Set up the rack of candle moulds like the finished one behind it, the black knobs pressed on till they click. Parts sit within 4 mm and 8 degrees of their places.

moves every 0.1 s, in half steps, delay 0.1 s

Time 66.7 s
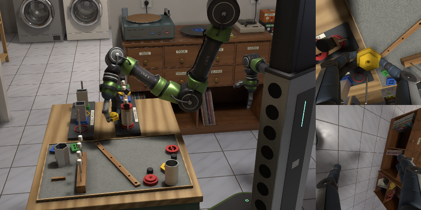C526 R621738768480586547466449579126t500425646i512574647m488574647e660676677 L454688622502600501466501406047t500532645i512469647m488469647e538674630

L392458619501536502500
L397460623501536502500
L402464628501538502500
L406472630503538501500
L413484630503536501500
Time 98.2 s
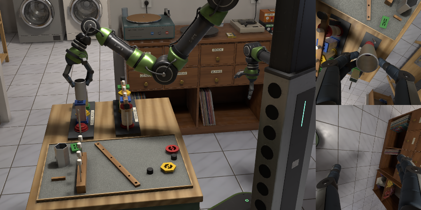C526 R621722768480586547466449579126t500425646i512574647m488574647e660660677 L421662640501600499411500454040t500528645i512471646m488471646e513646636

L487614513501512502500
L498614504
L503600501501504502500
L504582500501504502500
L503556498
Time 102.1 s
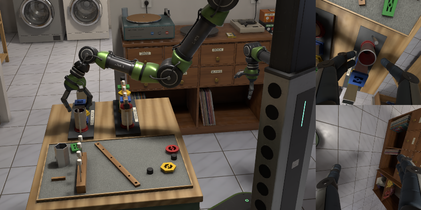C526 R621722768480586547466449579126t500425646i512574647m488574647e660660677 L418688641501600501409502459063t500540645i512460647m488460647e517649635

L492454376498436501500
L491476351498422501500
L489496336497414499500
L490506333497414499500
L491516339498416501500
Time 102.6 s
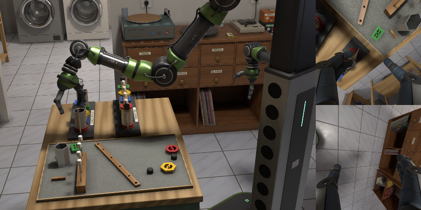C526 R621722768480586547466449579126t500425646i512574647m488574647e660660677 L416679619501600501432501427071t500545645i512457647m488456646e510645628

L493524350498422501500
L494534370498434501500
L497542394498446501500
L497548427498460501500
L499548452498472501500
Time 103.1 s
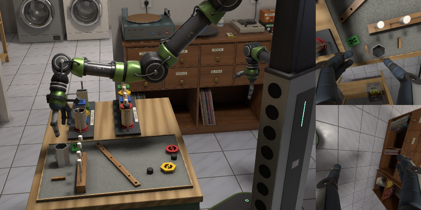C526 R621722768480586547466449579126t500425646i512574647m488574647e660660677 L413686585500600501487501401072t500545645i512457646m488456646e500635617

L501540474498484501500
L502528487
hold
hold
L503498501500500500500
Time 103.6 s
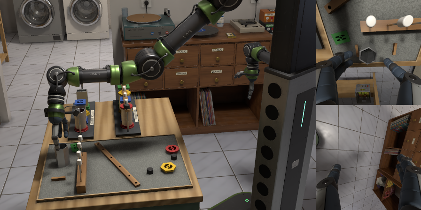C526 R621722768480586547466449579126t500425646i512574647m488574647e660660677 L412694578500600500500500400072t500545645i512457646m488456646e497631613

hold
hold
L503514501t500495500i500504500m500504500
L503530501i500505500m500505500
L503542501t500495500i500505500m500505500
L503538501t500495500i500505500m500505500
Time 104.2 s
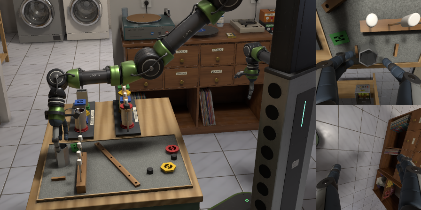C526 R621722768480586547466449579126t500425646i512574647m488574647e660660677 L412697578500600500501500400064t500541645i512460647m488460646e496631613

L503526501t500495500i500505500m500505500
L504514500t500495500i500505500m500505500
Lt500495500i500505500m500505500
Lt500495500i500505500m500505500
Lt500495500i500505500m500505500
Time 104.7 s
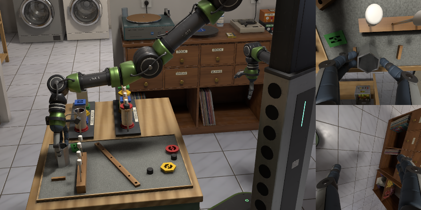C526 R621722768480586547466449579126t500425646i512574647m488574647e660660677 L412702579500600500500500400051t500534645i512466647m488466647e496630613

Lt500495500i500505500m500505500
Lt500496500i500505500m500505500
Lt500501500i500501500m500501500
Lt500495499i500504499m500504499
L502494499t500489497i500508498m500508498
L503480501t500483495i500511497m500511497
L502458503500502500500t500485496
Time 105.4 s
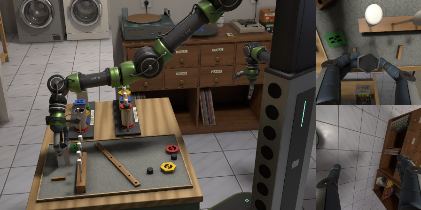C526 R621722768480586547466449579126t500425646i512574647m488574647e660660677 L412702578500600500500500400042t500530645i512471646m488471646e496630613

L502422515500506500500t500485496i500512497m500512497
L504394533500510500500
L504378568500520500500
L506384602500528500500
L503400632500534500500
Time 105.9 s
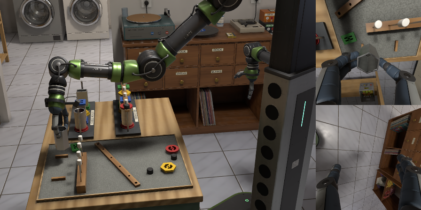C526 R621722768480586547466449579126t500425646i512574647m488574647e660660677 L412686583500600500495500400041t500529644i512471646m488471646e499634616

L503418648500538500500
L502434658502540499500
L504444661502542499500
L504450664502542499500
L505454666500542500500
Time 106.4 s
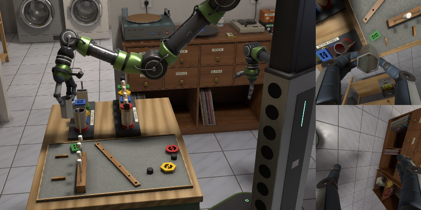C526 R621722768480586547466449579126t500425646i512574647m488574647e660660677 L413669615500600500467500405041t500529644i512471646m488471646e502638629

L503460667500542500500
L503464667500542500500
L503472667502542499500
L504482664503540501500
L505506651503538501500
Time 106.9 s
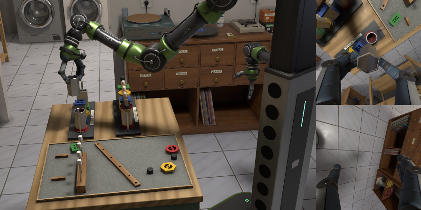C526 R621722768480586547466449579126t500425646i512574647m488574647e660660677 L413661651500600499440499420041t500529644i512471646m488471646e502636644

L505530631501534502500
L505562597500526500500
L503588563500518500500
L504604533502510499500
L503604512503506501500
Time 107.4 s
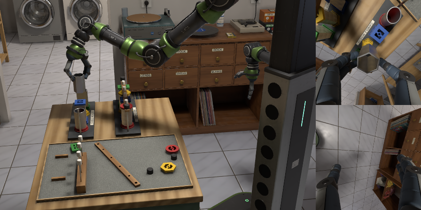C526 R621722768480586547466449579126t500425646i512574647m488574647e660660677 L414672678500600499422500437041t500529644i512471646m488471646e504635655

L502590503
L502572499501502502500
L503550498
L503532498
L503516498
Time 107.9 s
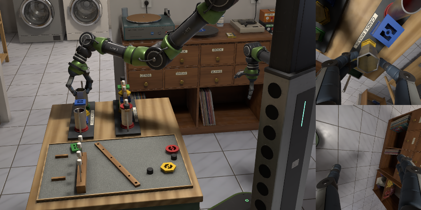C526 R621722768480586547466449579126t500425646i512574647m488574647e660660677 L414689679500600500421500439041t500529644i512471646m488471646e507637654

hold
hold
hold
L502504499502502499500
L503512498502502496500
L502518496
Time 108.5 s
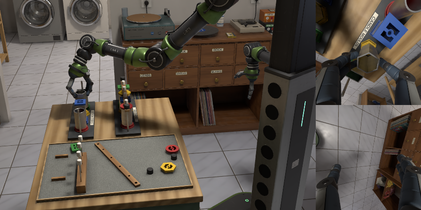C526 R621722768480586547466449579126t500425646i512574647m488574647e660660677 L414692678500600500421501439041t500529644i512471646m488471646e507637654

L503520498
L502518499
L502514499
L502510499
L502506499
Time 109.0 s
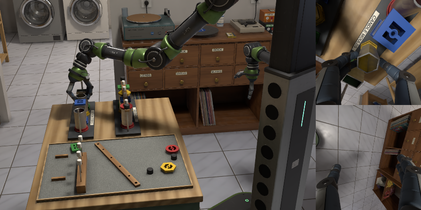C526 R621722768480586547466449579126t500425646i512574647m488574647e660660677 L414696678502600501420502440041t500529644i512471646m488471646e506637654

hold
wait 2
L504498500t500490498i500509498m500509498
L504500500t500497499i500503499m500503499
Lt500501500i500499500m500499500
L502496499t500502500i500498500m500498500
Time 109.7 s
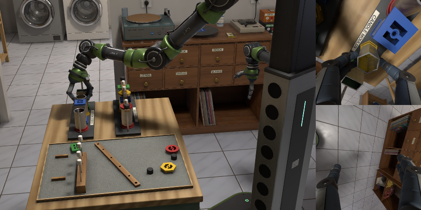C526 R621722768480586547466449579126t500425646i512574647m488574647e660660677 L414697678502600501420502440042t500529645i512471646m488471646e506637653

L502480499t500503500i500497500m500497500
L502462496500498500500t500504500i500496500m500496500
L504446484500492500500t500513500i500488500m500488500
L508438463500482500500t500517501i500483500m500483500
L510442421500464500500i500486500m500486500
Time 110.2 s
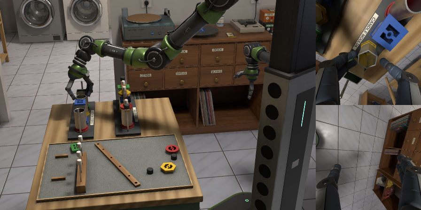C526 R621722768480586547466449579126t500425646i512574647m488574647e660660677 L414691677502600501422502438059t500538645i512463647m488462647e507637653

L514448381500446500500
L516456350498432501500
L518460337498424501500t500502500
L517462333498422501500t500501500
L518464330499420498500
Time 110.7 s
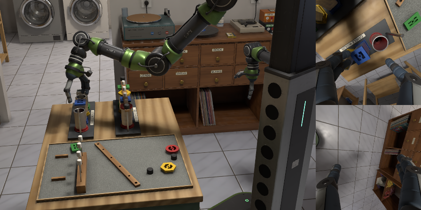C526 R621722768480586547466449579126t500425646i512574647m488574647e660660677 L416681650500600502456501410081t500550646i512452647m488452646e507640644

L518474330499422498500
L518486334499424498500
L518508349500430500500
L517530370500438500500
L513564403500452500500
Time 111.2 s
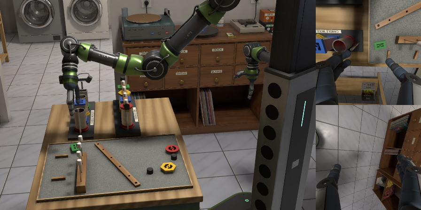C526 R621722768480586547466449579126t500425646i512574647m488574647e660660677 L419678615500600502510502401081t500550646i512452647m488452646e503638630

L510590435497466499500
L505604466497480499500
L503604486498488501500
L503592498
L504576500501496502500
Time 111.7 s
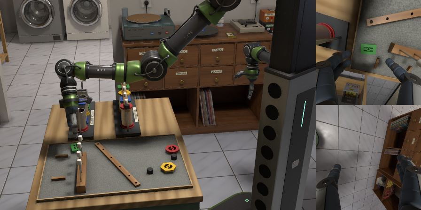C526 R621722768480586547466449579126t500425646i512574647m488574647e660660677 L420698603500600501531501405081t500550646i512452647m488452646e501637624

L503552501
L503534501
L503516501500498500500
hold
hold
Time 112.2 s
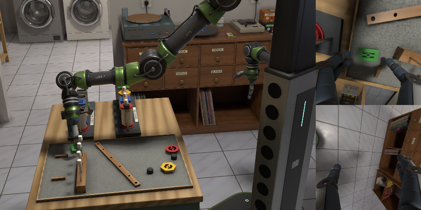C526 R621722768480586547466449579126t500425646i512574647m488574647e660660677 L420708603500600502533502406081t500550646i512452647m488452646e500636624

hold
L503514501t500496500i500504500m500504500
L503530501t500495500i500505500m500505500
L503542501i500505500m500505500
L502538499t500495500i500505500m500505500
L502528499t500495500i500505500m500505500
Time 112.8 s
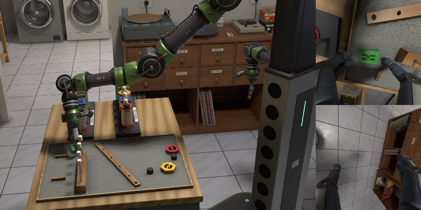C526 R621722768480586547466449579126t500425646i512574647m488574647e660660677 L420712604500600501533501406073t500546646i512456646m488455646e498634624

L502514499t500495500i500505500m500505500
Lt500495500i500505500m500505500
L503498501t500495500i500505500m500505500
Lt500495500i500505500m500505500
Lt500495500i500505500m500505500
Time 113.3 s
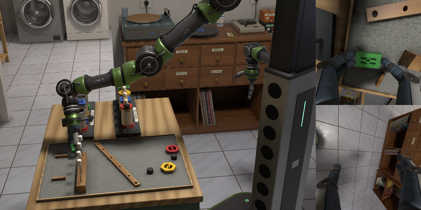C526 R621722768480586547466449579126t500425646i512574647m488574647e660660677 L420716603500600501533501406062t500540646i512461647m488461646e496632624

Lt500495500i500505500m500505500
Lt500499500i500505500m500505500
Lt500497500i500502500m500502500
L504494500t500492498i500505499m500505499
L504480500t500486497i500508498m500508498
L504460500500502500500t500485497i500509498m500509498
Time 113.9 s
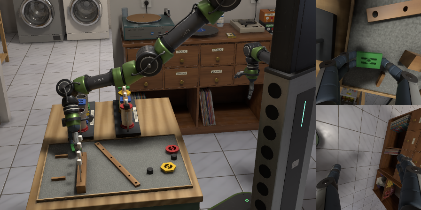C526 R621722768480586547466449579126t500425646i512574647m488574647e660660677 L420716604500600501533501406053t500536646i512466647m488466647e496632624

L502422499500504500500i500511498m500511498
L503386501500508500500
L502364503500512500500
L503358512500516500500
L499374536500526500500
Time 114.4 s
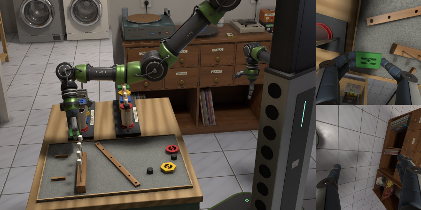C526 R621722768480586547466449579126t500425646i512574647m488574647e660660677 L420696604500600501528502404051t500534645i512466646m488466646e501637624

L496394566500540500500
L492422606499558498500
L488446638499574498500
L486470658500584500500
L486490665500588500500
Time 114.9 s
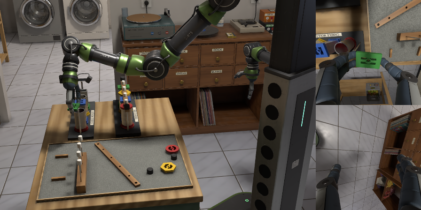C526 R621722768480586547466449579126t500425646i512574647m488574647e660660677 L418677623501600501491501400051t500534645i512466646m488466646e504639631

L486504665500590500500
L486512665502590499500
L486514665502588499500
L486514665503588501500
L487514660503584501500
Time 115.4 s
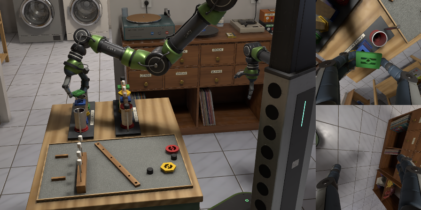C526 R621722768480586547466449579126t500425646i512574647m488574647e660660677 L415679655502600500436501423051t500534645i512466646m488466646e507640645

L487514648504580500500
L488514631504570500500
L489514612504560500500
L493518589503548501500
L496520566503536501500
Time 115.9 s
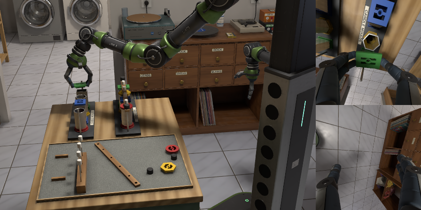C526 R621722768480586547466449579126t500425646i512574647m488574647e660660677 L412683689503600500403503474051t500534645i512466646m488466646e506636655

L497520542503524501500
L500518523
L501510509501506502500
hold
hold
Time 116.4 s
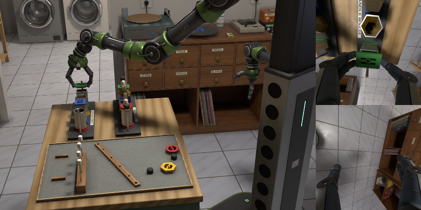C526 R621722768480586547466449579126t500425646i512574647m488574647e660660677 L412687696503600500401503489051t500534645i512466646m488466646e505633659

hold
L502504499
L502512499
L502520499
L502520499
L502518499
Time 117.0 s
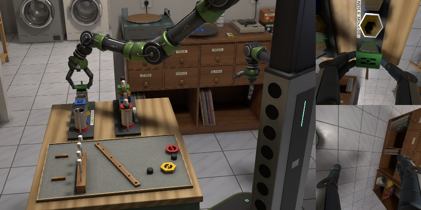C526 R621722768480586547466449579126t500425646i512574647m488574647e660660677 L412689696503600500401503489051t500534645i512466646m488466646e505633659

L502514499
L503510498
L504506500
hold
hold
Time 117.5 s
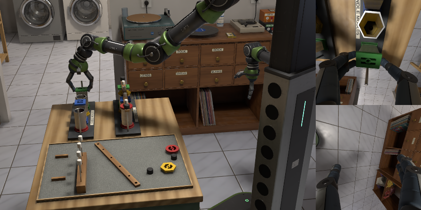C526 R621722768480586547466449579126t500425646i512574647m488574647e660660677 L412692696503600500401503489051t500534645i512466646m488466646e505633659

L502498499
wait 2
L502498499t500490499i500509499m500509499
Lt500497500i500503500m500503500
Lt500501500i500499500m500499500
L503496498t500502500i500498500m500498500
L503482498t500503500i500497500m500497500
L503464498500498500500t500504500i500496500m500496500
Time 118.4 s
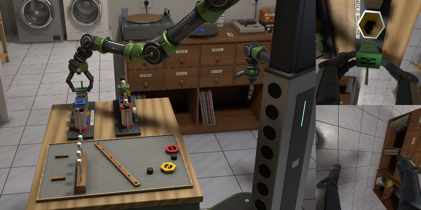C526 R621722768480586547466449579126t500425646i512574647m488574647e660660677 L412692696503600500401503489055t500537645i512465647m488465647e505633659

L504444488500496500500t500511500i500489500m500489500
L511434472500490500500
L523440437500482500500
L533456405500472500500
L547480373500464500500
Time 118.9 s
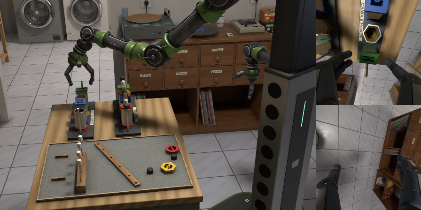C526 R621722768480586547466449579126t500425646i512574647m488574647e660660677 L414681690502600501402503482076t500547645i512454647m488454647e506635657

L555498356500460500500
L567512349500458500500
L572520349497456499500
L578524352497454499500
L582524354497454499500
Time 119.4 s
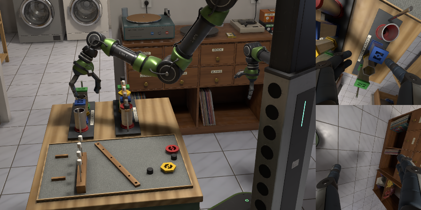C526 R621722768480586547466449579126t500425646i512574647m488574647e660660677 L426682659502600502412502453077t500548645i512454647m488454647e518648643

L587524358499456498500
L592524359499456498500
L596526362499456498500
L601526366497456499500
L606526370498456501500
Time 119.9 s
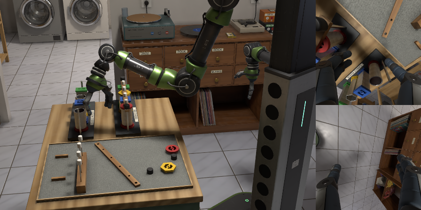C526 R621722768480586547466449579126t500425646i512574647m488574647e660660677 L442687632501600502430502429077t500548645i512454647m488454647e535657632

L609526375498456501500
L613526378499456498500
L618526382499456498500
L622526386499456498500
L626528391498456501500
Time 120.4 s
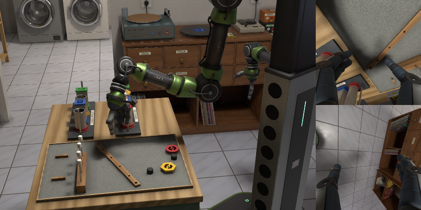C526 R621722768480586547466449579126t500425646i512574647m488574647e660660677 L467693602500600502459502409077t500548645i512454647m488454647e554662627

L628528394497456499500
L631528399499456498500
L629528408499458498500
L622528416499460498500
L609526429497464499500
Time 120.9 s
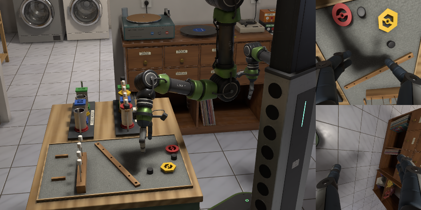C526 R621722768480586547466449579126t500425646i512574647m488574647e660660677 L495700580500600502491502400077t500548645i512454647m488454647e571662630

L596524442499470498500
L576528456499478498500
L557530467500484500500
L537528480500488500500
L520522488
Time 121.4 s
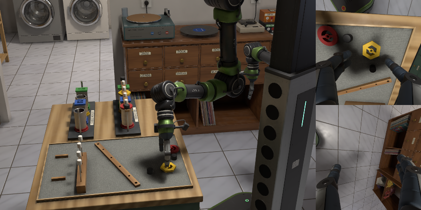C526 R621722768480586547466449579126t500425646i512574647m488574647e660660677 L512705569499600502510502401077t500548645i512454647m488454647e578661637

hold
L503506498
hold
hold
hold
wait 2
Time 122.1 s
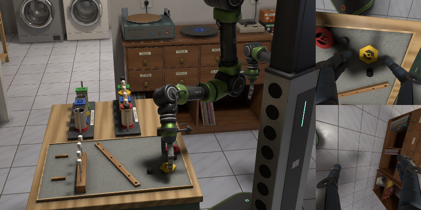C526 R621722768480586547466449579126t500425646i512574647m488574647e660660677 L514708568499600502512502401077t500548645i512454647m488454647e578661638

L499502498
hold
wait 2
L500516500t500495500i500504500m500504500
L500534500i500505500m500505500
L502544499t500495500
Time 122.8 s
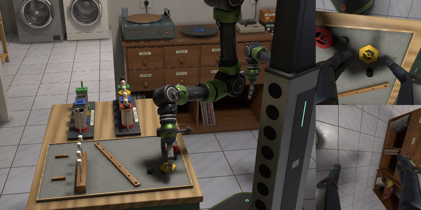C526 R621722768480586547466449579126t500425646i512574647m488574647e660660677 L514709567499600502512502401076t500547645i512454647m488454647e578661638

L502540499t500495500i500505500m500505500
L502528499497500499500t500495500i500505500m500505500
L500516500t500495500i500505500m500505500
Lt500495500i500505500m500505500
Lt500495500i500505500m500505500
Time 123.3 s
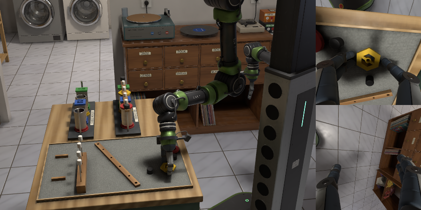C526 R621722768480586547466449579126t500425646i512574647m488574647e660660677 L514716567500600501512501401061t500539645i512461647m488461647e578661638

Lt500495500i500505500m500505500
Lt500495500i500505500m500505500
Lt500495500i500505500m500505500
Lt500500501i500501500m500505500
Lt500495499i500503499m500503499
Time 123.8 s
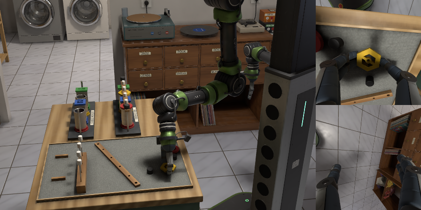C526 R621722768480586547466449579126t500425646i512574647m488574647e660660677 L513716567500600501512501401049t500534646i512467647m488467647e579661638

L501496502t500490498i500507499m500506499
L498484501t500485496i500510498m500509498
L490468506501502502500m500510498
L464458517500508500500i500511498m500511498
L435454532500514500500i500512498
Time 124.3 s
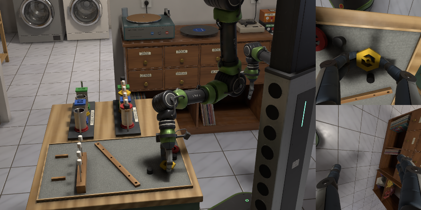C526 R621722768480586547466449579126t500425646i512574647m488574647e660660677 L512713568499600501512501401047t500532645i512468647m488468647e579661638

L401454553502522499500
L377456570502528499500
L364460585502532499500
L361462591501534502500
L364464599501534502500
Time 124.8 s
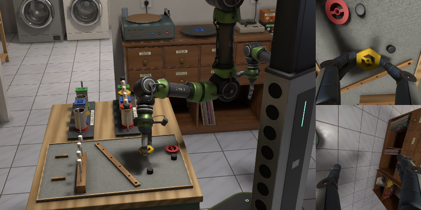C526 R621722768480586547466449579126t500425646i512574647m488574647e660660677 L493705580501600501496501400047t500532645i512468647m488468647e571662630

L368464602503534501500
L372464609503532501500
L376464611503532501500
L380464618503532501500
L383464620503534501500
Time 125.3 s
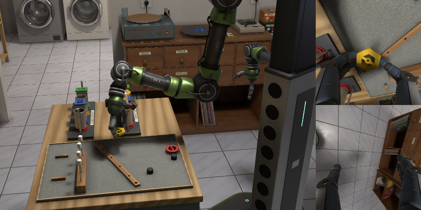C526 R621722768480586547466449579126t500425646i512574647m488574647e660660677 L462696605501600501469502405047t500532645i512468647m488468647e552662626

L388464624501534502500
L393464628501534502500
L400464631501534502500
L404466635503532501500
L409466640503532501500
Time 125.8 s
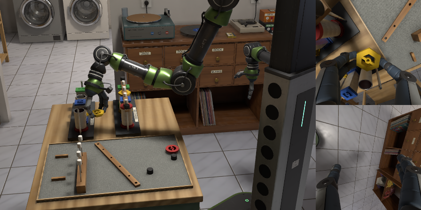C526 R621722768480586547466449579126t500425646i512574647m488574647e660660677 L438689632502600501446502416047t500532645i512468647m488468647e531656632

L415466641503532501500
L423466638503532501500
L431470633501530502500
L443480621501526502500
L454490605501524502500
